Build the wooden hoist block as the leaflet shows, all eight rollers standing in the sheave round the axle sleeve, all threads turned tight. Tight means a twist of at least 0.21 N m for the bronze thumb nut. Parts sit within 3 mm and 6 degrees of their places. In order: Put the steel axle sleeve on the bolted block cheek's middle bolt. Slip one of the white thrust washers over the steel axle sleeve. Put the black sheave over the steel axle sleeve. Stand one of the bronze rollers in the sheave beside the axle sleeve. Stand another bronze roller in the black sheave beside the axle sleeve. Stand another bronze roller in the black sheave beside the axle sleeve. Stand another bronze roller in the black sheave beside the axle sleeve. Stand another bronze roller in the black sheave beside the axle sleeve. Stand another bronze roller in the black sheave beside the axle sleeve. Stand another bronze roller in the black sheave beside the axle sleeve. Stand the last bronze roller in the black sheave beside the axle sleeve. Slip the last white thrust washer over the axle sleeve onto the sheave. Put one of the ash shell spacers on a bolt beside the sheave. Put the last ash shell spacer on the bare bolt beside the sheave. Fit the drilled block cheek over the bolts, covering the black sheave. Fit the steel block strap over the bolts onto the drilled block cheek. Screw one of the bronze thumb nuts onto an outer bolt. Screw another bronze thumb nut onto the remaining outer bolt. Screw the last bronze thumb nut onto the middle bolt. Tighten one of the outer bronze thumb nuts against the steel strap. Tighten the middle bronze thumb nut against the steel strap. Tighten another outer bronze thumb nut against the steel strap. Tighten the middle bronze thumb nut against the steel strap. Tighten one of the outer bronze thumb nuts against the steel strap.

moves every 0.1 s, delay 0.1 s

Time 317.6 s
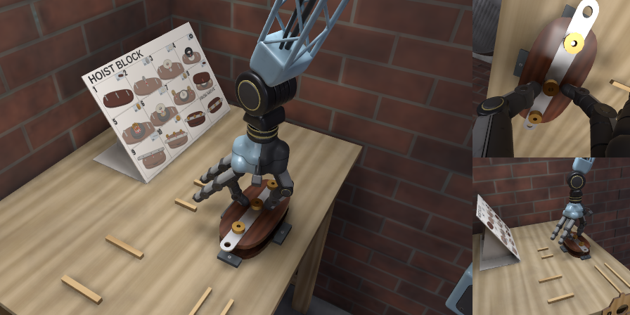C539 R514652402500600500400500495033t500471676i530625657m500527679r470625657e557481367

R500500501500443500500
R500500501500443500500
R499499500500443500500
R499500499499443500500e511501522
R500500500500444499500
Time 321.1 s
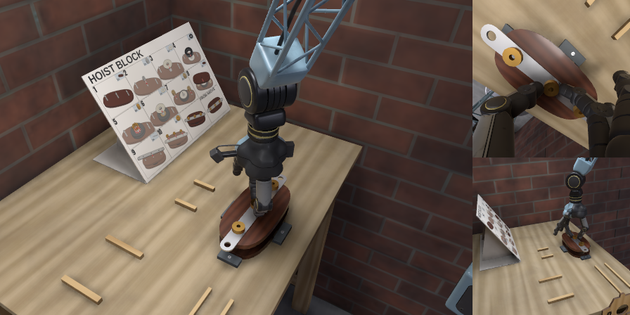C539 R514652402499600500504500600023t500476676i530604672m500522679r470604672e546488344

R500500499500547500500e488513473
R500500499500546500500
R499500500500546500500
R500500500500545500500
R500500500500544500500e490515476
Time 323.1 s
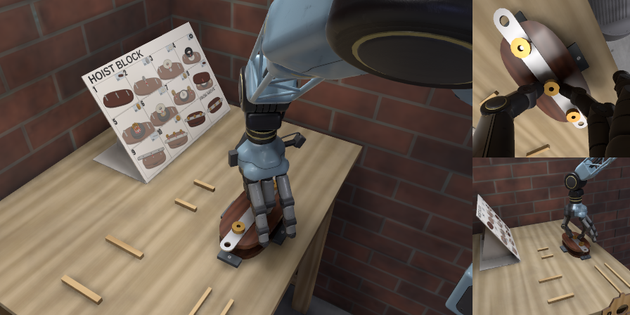C539 R514652402501600500539500408023t500476676i530604672m500522679r470604672e531512312

R500500500500468500500t500499500i500501500m500501500r500501500e504489508
R501500500500461500500r500501500
R501499500500458499500t500499500m500501500
R501499500500458499500t500499500i500499500m500501500e507486513
R500500499500458500500t500497500m500502500
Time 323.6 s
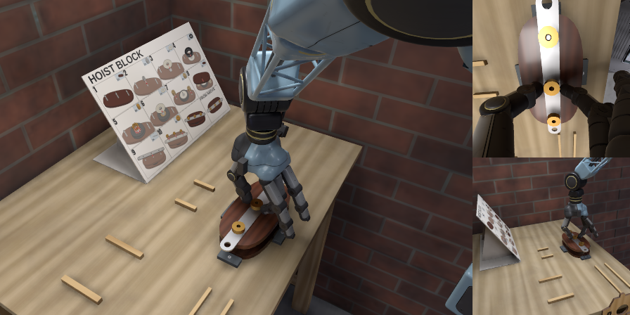C539 R514652402501600500588500453026t500475676i530605672m500524679r470604672e534505318

R500500500500457500500t500496500m500504500e508485515
R501499501500456500500t500497500i500505497r500505497
R501500500500456500500i500510494m500501500r500509494
R501499500500456500500i500514491m500500499r500514491e509485518
R501499500500456500500i500513490m500499499r500513490
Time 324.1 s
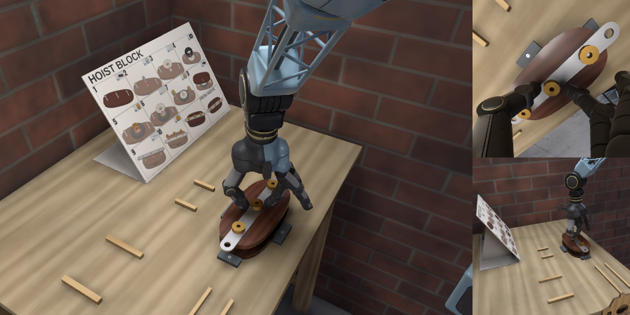C539 R514652401500600500594500534033t500471676i530611668m500528679r470610668e539496328

R501500500501456500500i500510492r500510492
R501500501500456500500r500506495
R501499500500455499500i500504497r500504497
R500499500500454499500r500502498e510489520
R500500500500453500500i500501499r500501499
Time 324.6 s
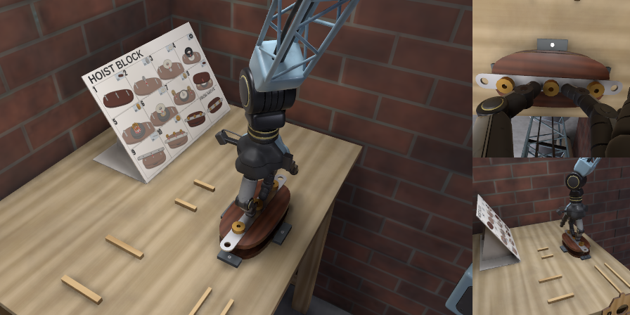C539 R514652402500600500526500597033t500471676i530624657m500527678r470624657e545489340

R500500501500452500500
R500499502500451500500r500504497e510491523
R500499500500450499500i500502498
R500500499500449499500r500502498
R500500501500449500500
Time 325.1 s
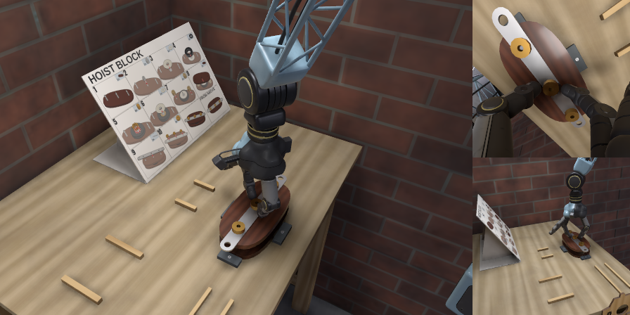C539 R514652401500600500444500583033t500471676i530623659m500527678r470625657e550484353

R500500502499448500500
R500500501500446500500
R500499500500444500500e511496522
R500499500500444499500
R499500500500444499500
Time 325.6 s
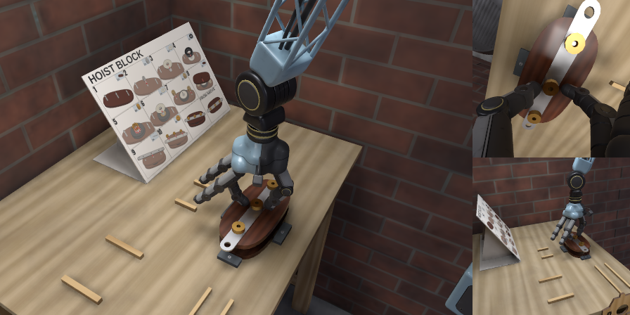C539 R514652402500600500400500493033t500471676i530623659m500527678r470625657e557481367

R499501500500443500500
R500500500500443500500
R501499500500443500500
R500499500500443500500
R500500500499443499500e511501522
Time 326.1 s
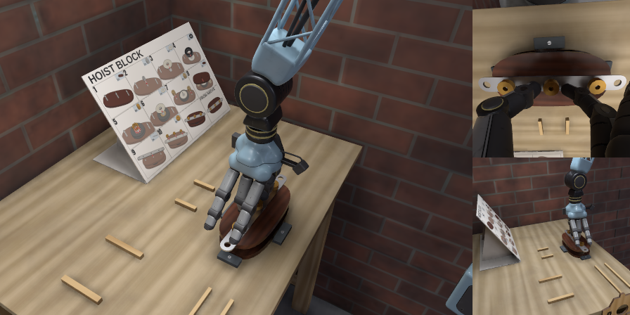C539 R514652402500600500462500408033t500471676i530623659m500527678r470625657e564480381

R500500499500444499500
R500500499500446500500
R500500500500465500500
R500500501499488500500
hold
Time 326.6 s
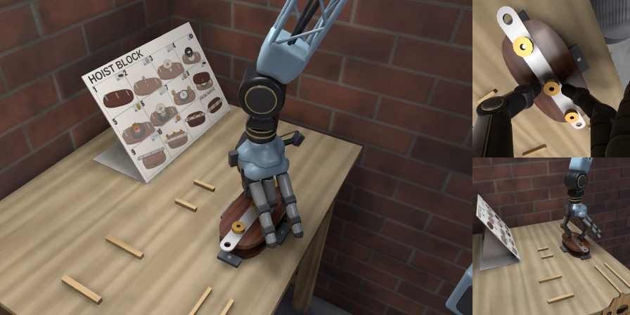C539 R513652402501600500546500411033t500471676i530623659m500527678r470625657e568481390

hold
R501500500500502500500t500502500i500502498m500498500
R501500500500503500500t500506500m500495500
R500500499500503500500m500495500
R500500500500504500500t500506500m500495500
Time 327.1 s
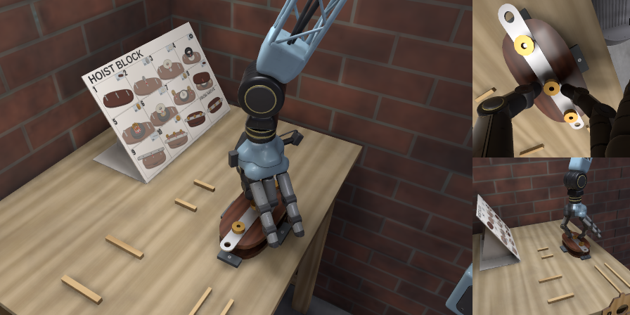C539 R513652402501600500543500410026t500475676i530622660m500524678r470625657e568481389

R500500501500512500500t500502499m500498499
R500500500500522500500t500504498i500501499m500494498r500496503
R500500500500537501500t500504498i500497502m500492497r500493506
R501500500500550500500i500495504r500493506
R501499500500556500500t500505499i500495504r500492506e487498473
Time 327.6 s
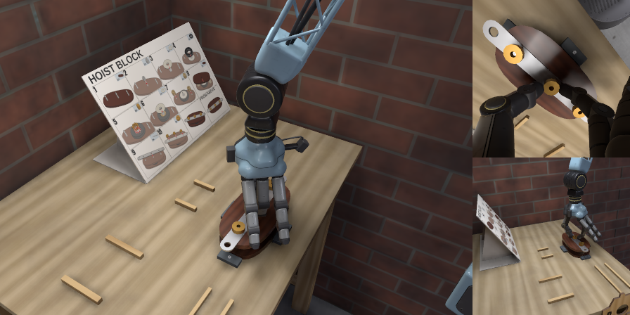C539 R513652402500600500499500400023t500476676i530617663m500522678r470620661e565481384

R501499500500557500500i500498501r500492506
R501499500500557500500r500492506
R501500500500557500500i500501499r500492505
R501500500500557500500
R501499499500557500500
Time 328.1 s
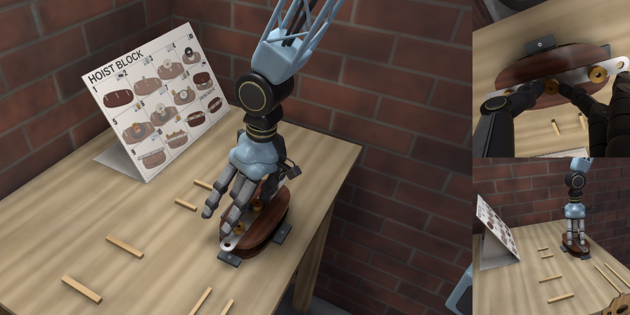C539 R514652402500600499411500455023t500476676i530609670m500522678r470608670e559481371

R501499499500557500500i500504497r500496502e486503471
R500500499500556500500
R500500498500555500500
R500499499500555500500
R499499499500553500500
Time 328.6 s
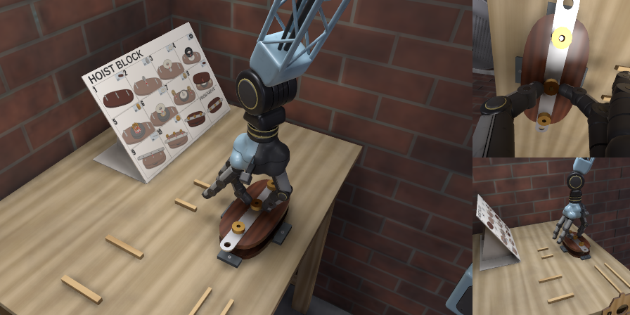C539 R514652402500600499419500558023t500476676i530608670m500522678r470603672e552483356

R499500499500552501500e487508472
R499500499500551501500
R500500499500550500500
R500500500500549500500
R500500499500548500500
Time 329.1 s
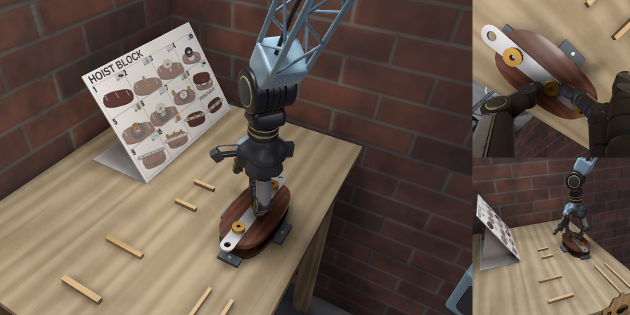C539 R514652402500600500504500600023t500476676i530608670m500522678r470603672e545488342

R500500499500547500500e488513474
R500500500500546500500
R500500500500545500500
R500500500500545500500e490515477
R500500500500545500500
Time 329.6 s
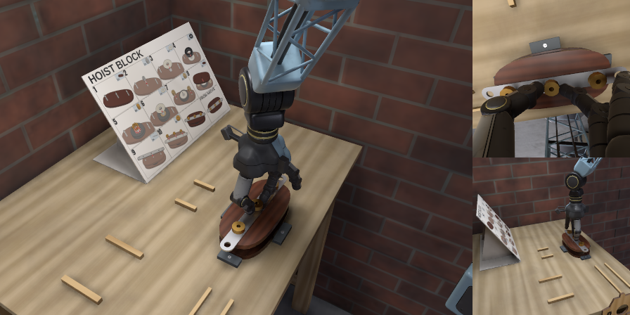C539 R514652402500600500586500552023t500476676i530608670m500522678r470603672e539496330

R500500499501544500500
R500500500500543501500e491515479
R500500500500543501500
R499500500500543500500
R499500500500543500500
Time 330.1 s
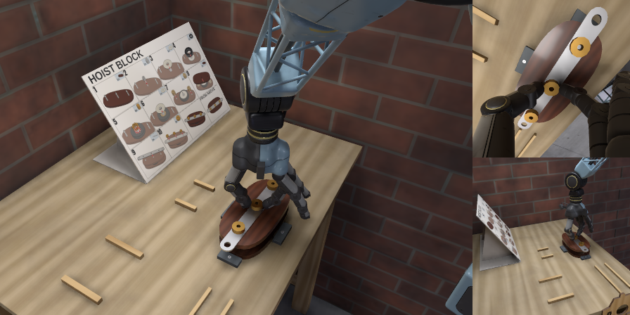C539 R514652401500600500598500479023t500476676i530608670m500522678r470603672e535504319

R499500500500542500500e492516484
R500500500500542500500
R500500500500542501500e494516486
R500500500500540501500
R500500500500526500500
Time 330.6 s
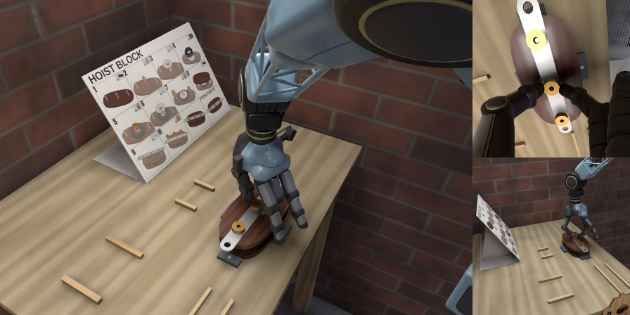C539 R514652402500600500552500414023t500476676i530608670m500523678r470603672e531512311

hold
R500500500500501500500
Rt500504498m500495499
R500500500500499500500t500503499m500497500r500501499
R500500500500491500500t500501500i500502499m500499500r500501500
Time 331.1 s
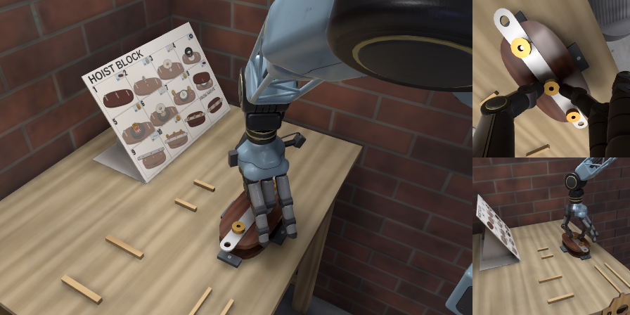C539 R514652402501600501538500407023t500476676i530608670m500522678r470603672e531513311

R500499500500481500500t500500501i500501500m500500499r500500501e502494505
R500499500500470500500t500499500m500500499r500499500
R501500499500462500500m500501500e505487511
R501500500500458500500t500499499m500501500
R500500500500457499500t500497500m500503500r500501500
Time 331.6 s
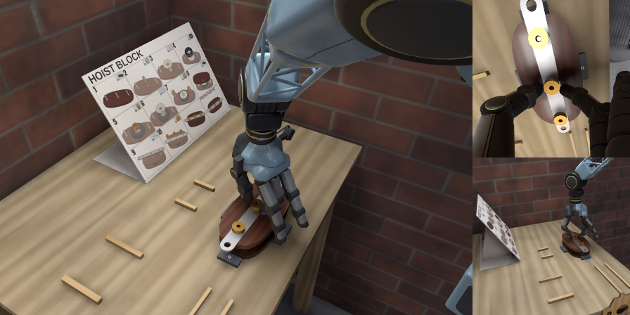C539 R514652401500600500578500438026t500475676i530608670m500524678r470602672e533507316

R501500500500457499500t500497500e507486514
R501499500500458500500t500497500i500504498m500501500r500504498
R501499500500458500500i500508494r500512493
R501499501500458500500i500508494r500515490e508486517
R500500500500457500500i500511491r500514490
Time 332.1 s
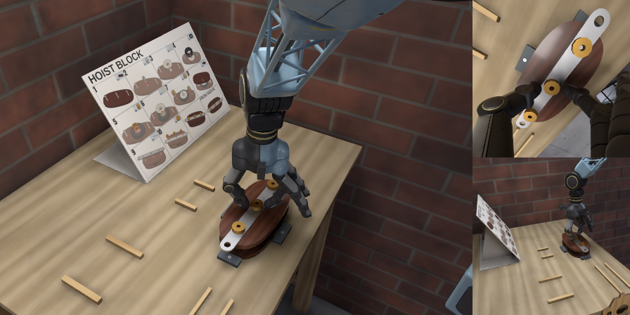C539 R514652401500600500599500515032t500471676i530613667m500526678r470612667e537499325

R500500500501457500500i500510492r500509493
R501499501500456500500r500506495
R501499500500455499500e509487520
R501500501500455499500i500501499
R500500500500454500500r500501499
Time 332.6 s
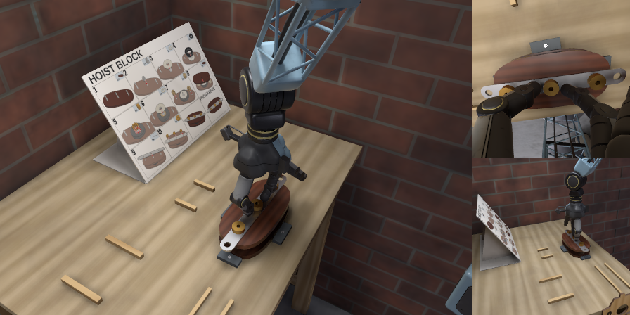C539 R514652401500600500553500585032t500471676i530624658m500526678r470624658e543491337

R501500501500453500500e511488523
R501499501500452500500
R500500500500452499500
R500499501500451499500r500502498
R500499501500450500500e511492524
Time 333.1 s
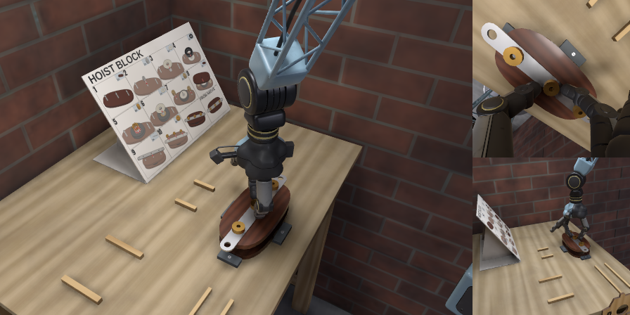C539 R514652402500600500456500590032t500471676i530624657m500526678r470623658e549485350

R500499500500449500500
R500500500500447500500
R500500501500446499500
R500500501500445499500e512496524
R500500500499444500500
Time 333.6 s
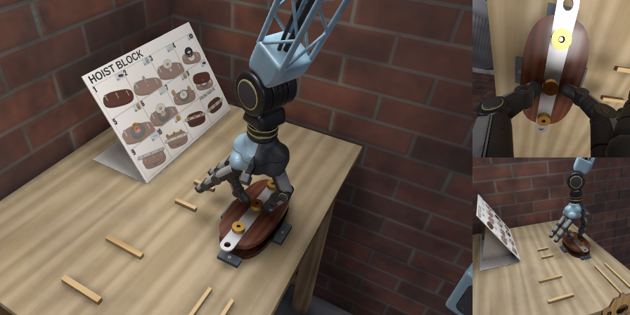C539 R514652402500600500400500508032t500471676i530624657m500526678r470623659e555482363

R500500500499443500500e512497524
R500499501500443500500
R499500499500444500500
R499500500500444500500
R500500501500443500500
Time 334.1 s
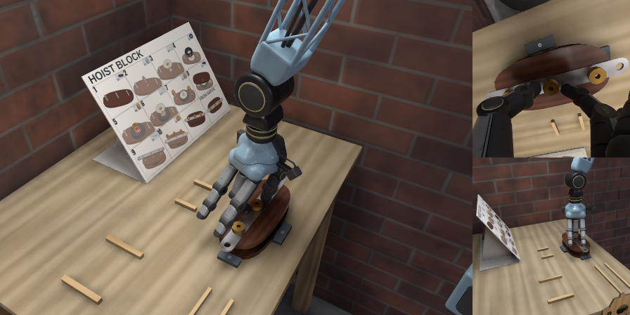C539 R513652402500600500439500421032t500471676i530624657m500526678r470623659e562480377

R500500500500443500500
R500500499500443499500e511501521
R500500499500444499500
R500500499500461500500
R501500500500484501500
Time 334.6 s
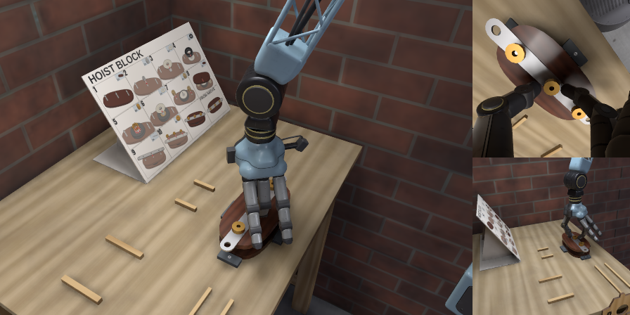C539 R513652402501600501543500410032t500471676i530624657m500526678r470623659e568481388

hold
R500500500
Rt500502499r500502498
R500500501500502500500t500505499m500497500
Rt500506500m500496500
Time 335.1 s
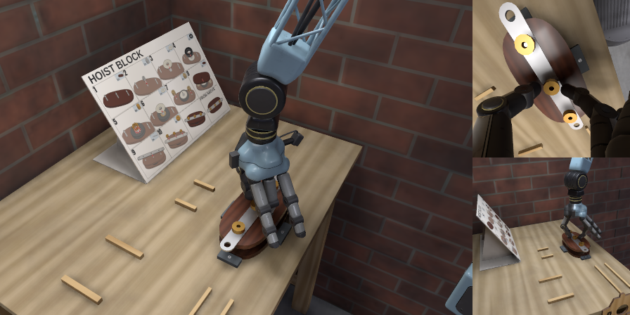C539 R513652402500600501546500411031t500472676i530624657m500526678r470622659e568481389

R500500500500502500500m500496500
R500499500500504500500t500504500m500501500
R500499500500510500500t500501499m500498499
R500500500500518500500t500503499i500496503m500493498r500499500
R500500500499532500500i500493506r500496503
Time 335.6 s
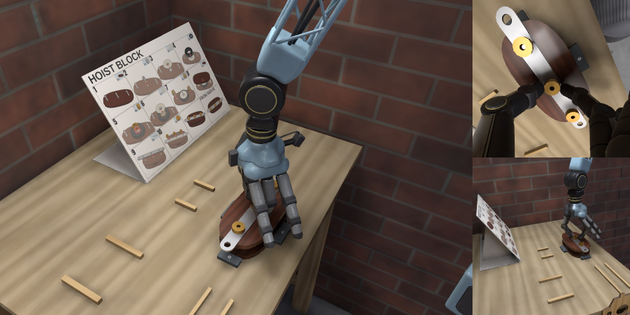C539 R513652402500600500534500406025t500476676i530624657m500524678r470622660e567481387

R501500500499547500500i500492506r500495504e489498480
R501500501500555500500t500504499i500492506r500497502
R500500500500557500500i500492506
R500500500500557500500i500492505r500501499
R501500500500557500500i500492505
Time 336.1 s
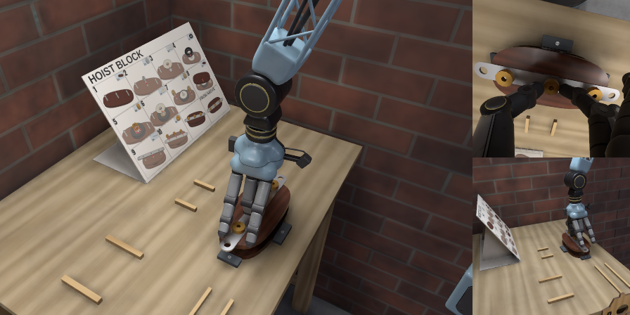C539 R513652402500600499444500417023t500476676i530612667m500523678r470610669e561481375

R501500500500557500500
R501500500500557500500i500495503r500503497e487503473
R500499500500556500500
R500499499500556500500
R500500499500556500500
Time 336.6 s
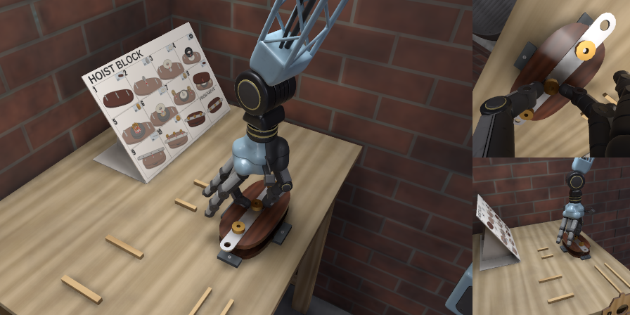C539 R514652402500600499401500513023t500476676i530604672m500522678r470607671e555482362

R500500499500555500500
R500500499500553500500e486507473
R500500499500552501500
R500500499500551500500
R500500499500550500500
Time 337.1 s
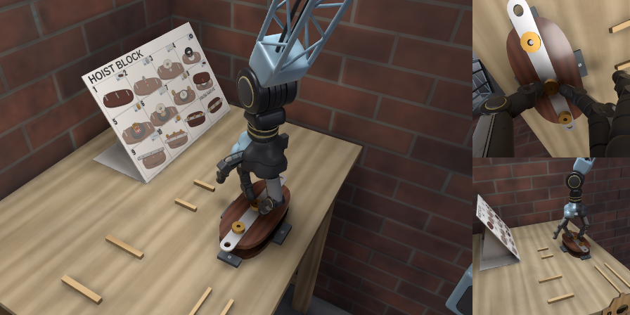C539 R514652402499600499461500592023t500476676i530603672m500522678r470607671e548486348

R499501499500549500500e487512472
R500501500500548500500
R500500500501547500500
R500501500500546500500
R500501499500546500500e488515476
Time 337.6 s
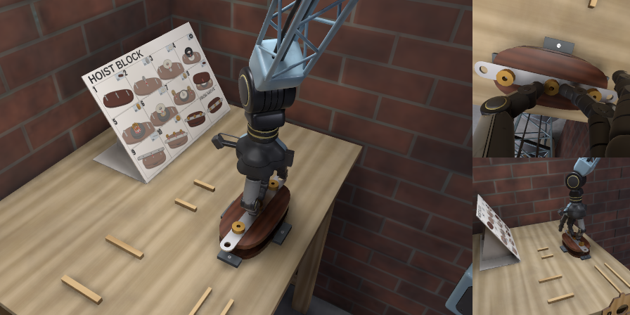C539 R514652401500600500551500586023t500476676i530603672m500523678r470607671e542492335

R500501500500545500500
R500501500500544500500
R500501500500544500500e490516478
R500501500500543500500
R500500500500542500500e491516480
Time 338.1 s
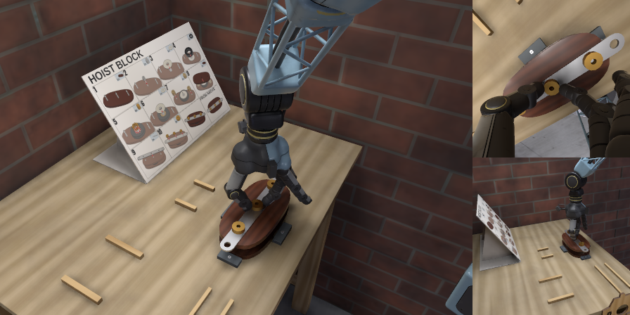C539 R514652401500600500599500517023t500477676i530603672m500523678r470607671e536500323

R500501500500542500500
R500501500500542500500
R500501500500542501500e493516485
R500501501500542500500
R500501500500542500500
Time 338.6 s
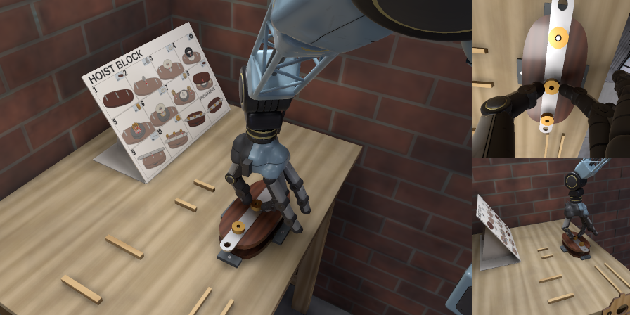C539 R514652401500600500580500440022t500477676i530603672m500523678r470607671e533509314

R500501500500542500500e493516487
R501501501500532500500
R501501500500515500500
hold
hold
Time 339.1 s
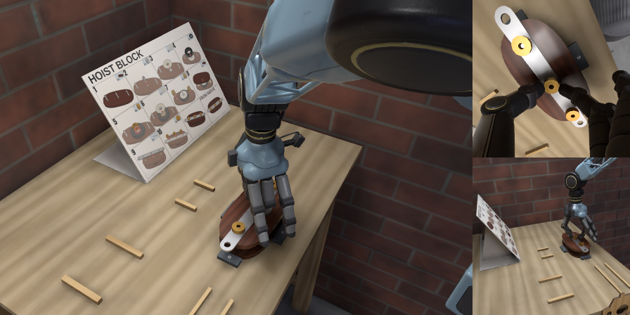C539 R513652401500600501538500407022t500477676i530603672m500522678r470607671e531514310

hold
R501501501500497500500t500502499m500497499r500503498
R501501501500494500500t500499500m500499500r500501500
R501501500500487500500m500501500
R501501500500479500500t500499500e502495505
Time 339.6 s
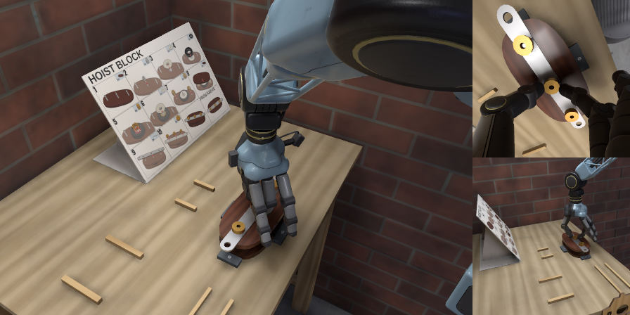C539 R514652401500600501547500412024t500476676i530603672m500523678r470606671e531512311

R500500500500469499500t500499500m500501500r500499501
R500499500500461499500t500498500i500501499m500501500r500501499
R501497500500458500500t500494500i500503499m500505500e508483514
R501493500500457500500t500493500i500512493m500507500r500510493
R500490499500456499500t500495500i500515490m500505500r500514490
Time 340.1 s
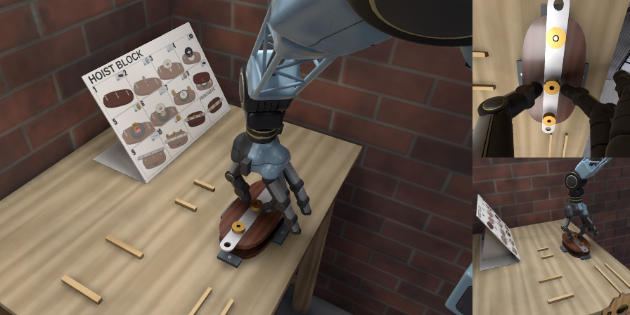C539 R514650401500600500596500473036t500470676i530611668m500529678r470613667e535505317

R501488500500455499500i500512491m500501500r500512491e514477514
R501486501500454500500i500509492r500507494e515476514
R501485500500453500500i500506495r500505495e517475515
R501485500500453500500i500504496r500504496e518475517
R500487500500452500500i500502498e519477518
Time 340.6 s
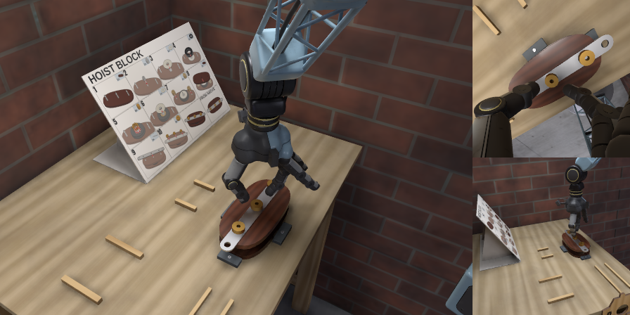C539 R514643401500600500586500551038t500469676i530623658m500530678r470620662e544491326

R501490501500452499500i500501499r500503497
R501493501500454499500
R500496500500471500500
R500498500500490500500r500506494
hold
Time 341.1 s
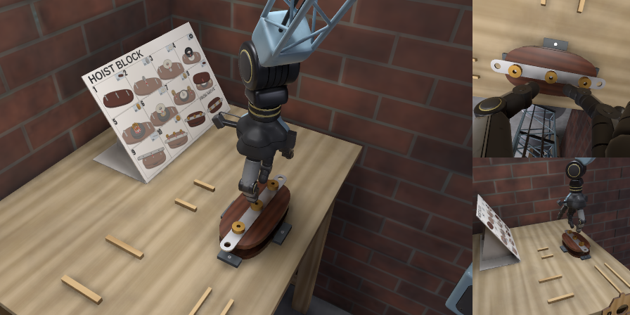C539 R514640402500600500538500592038t500469676i530624657m500530678r470618663e550484334

hold
hold
Rt500492503m500507503
Rt500473506m500526505
Rt500455504m500540503
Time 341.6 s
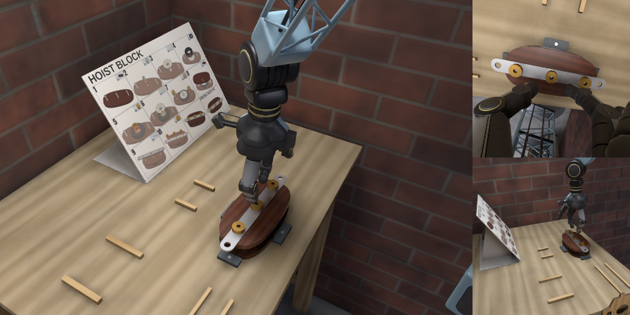C539 R514640401500600500539500592070t500453681i530624657m500546683r470619662e550484334

Rt500452498m500550497
Rt500462494m500537495
Rt500481496
Rt500490497
Rt500494497
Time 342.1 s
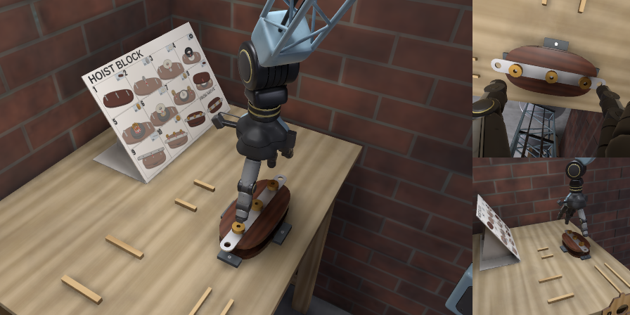C539 R514640401500600500539500592152t500411677i530624657m500590678r470619662e550484334

Rt500498499m500499500
R501500501500497500500t500503499m500495500
R502501503500494500500t500507500m500492500
R503501505500490500500t500510499m500491499
R504502507500485500500t500510499m500491499
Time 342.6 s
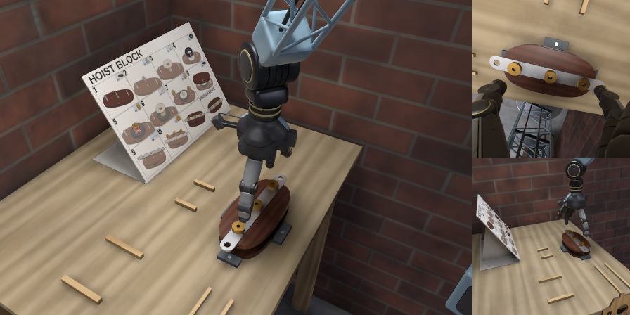C539 R515640403500600500527500596139t500418676i530624657m500580678r470619662e551483336

R504503507500483500500t500509500m500490500
R505503508500482500500t500508500m500490500e502498513
R505502507500482500500t500506500m500489500
R505502507500482500500t500506500m500489500
R505503508500482500500t500507500m500489500
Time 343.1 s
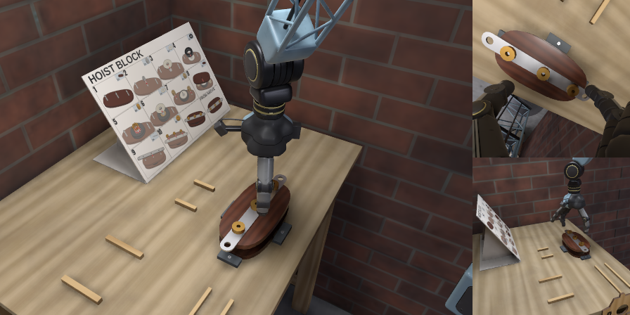C539 R517642407500600500496500600114t500427676i530624657m500565678r470619662e552482344

R505503508500482500500t500508500m500489500
R505503508500482500500t500508500m500489500
R505503507500482500500t500508499m500489500
R505503507500482500500t500509500m500489496
R504503507500482500500t500509500m500489491
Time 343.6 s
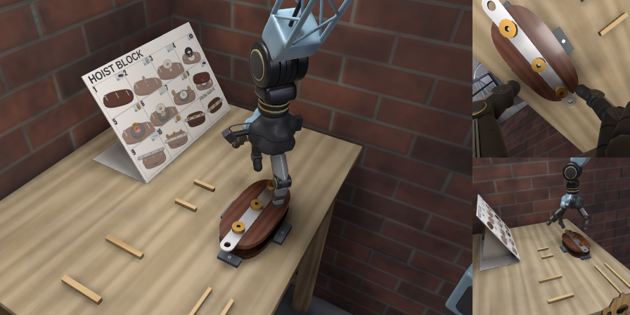C539 R519644411500600500461500592086t500438676i530624657m500547677r470619662e555480353

R504503507500482500500t500509500m500489486
R504504507500483500500t500509500m500490487
R505504507500482500500t500509498m500491491e501501511
R505504507500482500500t500510493m500497496e501501511
R504504507500482500500t500511488m500498499e503500514
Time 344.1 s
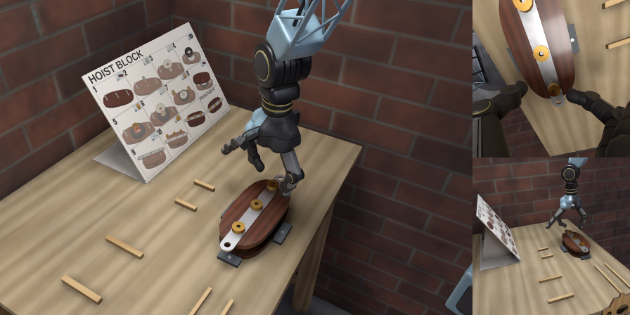C539 R522646415500600499432500573056t500452674i530624657m500532660r470619662e556480360

R504505507500482500500t500511485m500496500e504500515
R504505507500483500500t500510488e504501514
R503505505500484500500t500509493e503501513
R502505504500486500500t500500502m500498499r500505495e502501511
R502505504501488500500t500497504i500494505m500495498r500502498e502501510
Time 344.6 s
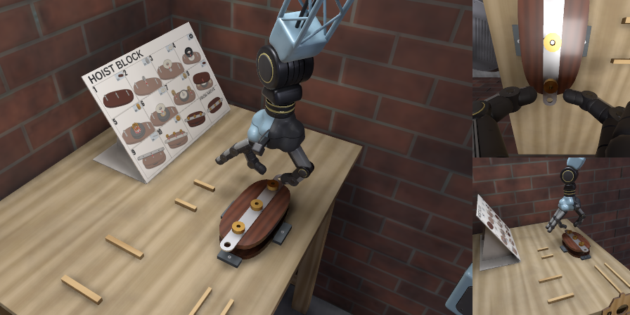C539 R523649418500600499412500548037t500467658i530624657m500528660r470619662e557481368

R502505502500489500500t500496500i500501500m500501500r500506495e502501509
R502504501500490500500t500502498m500502501e501501508
R501504501500492500500
R501503501500493500500t500503499i500501499
R500502501t500503499
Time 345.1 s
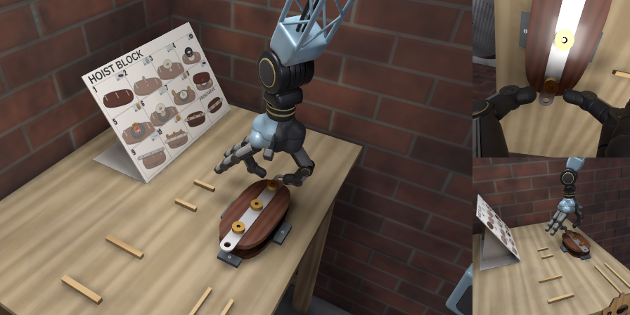C539 R524651419500600500405500531038t500466658i530625657m500528660r470624657e558481372

R500501500500499500500t500503500
Rt500503500
hold
hold
R501502500500503500500
R501505500500507500500
